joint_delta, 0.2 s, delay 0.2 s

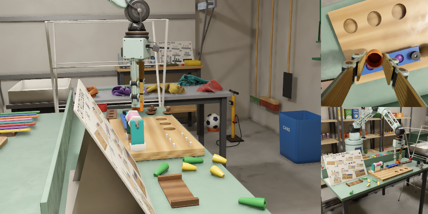R joints -3 56 75 0 51 -153, 972 41 122, -2 -1 -100, -40 -91 2, 43. Torso joints 228. Base. Camera 782 -1412 396, 18 96 -20, 98 -19 -2

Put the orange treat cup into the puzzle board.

R479587323502575486490 B500500500
